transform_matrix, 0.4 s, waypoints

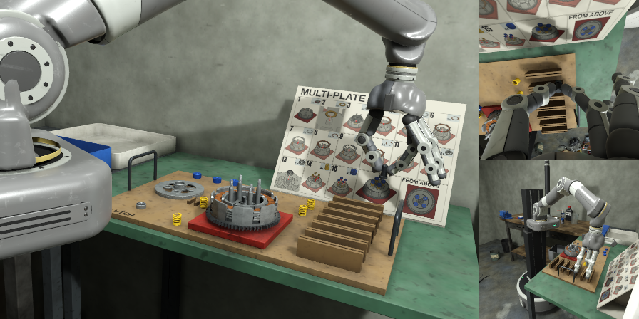R 764 -103 141, 1 0 -100, 25 -97 0, 7, tips 0 -18 176, 30 103 172, 0 13 178, -30 102 173. Camera -69 -545 360, 66 71 -25, 74 -66 7
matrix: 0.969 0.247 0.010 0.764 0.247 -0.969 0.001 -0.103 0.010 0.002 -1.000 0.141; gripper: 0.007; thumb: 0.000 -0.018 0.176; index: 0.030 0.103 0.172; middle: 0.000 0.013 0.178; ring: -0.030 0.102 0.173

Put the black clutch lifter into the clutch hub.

matrix: 0.974 0.229 0.000 0.674 0.229 -0.974 -0.006 -0.058 -0.002 0.006 -1.000 0.162; gripper: 0.000; thumb: 0.000 -0.013 0.174; index: 0.030 0.095 0.177; middle: 0.000 0.005 0.175; ring: -0.030 0.094 0.176
